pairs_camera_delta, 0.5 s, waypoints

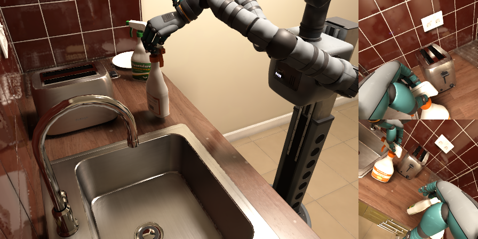R 48 -437 1103, 0 81 59, -90 26 -35, 96, tips 15 -12 123, 21 106 124, 4 106 125, -13 107 122, -28 104 102. L -85 -241 948, -32 61 73, 89 -7 45, 17, tips 18 -30 124, 17 -64 126, 4 -61 125, -13 -57 121, -27 -58 109. Camera 653, 0 -81 -59

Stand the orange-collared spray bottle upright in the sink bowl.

R: position x=+0 y=+1 z=-1 rotation rx=+0.0 ry=-0.1 rz=+0.1 | L: position x=+17 y=+38 z=-93 rotation rx=+0.0 ry=-0.1 rz=+0.1 grip=-14 thumb thumb_x=-4 thumb_y=-20 thumb_z=-7 index index_x=+3 index_y=+16 index_z=-4 middle middle_x=+1 middle_y=+3 middle_z=-2 ring ring_x=+0 ring_y=+2 ring_z=-1 little little_x=+0 little_y=-1 little_z=+0
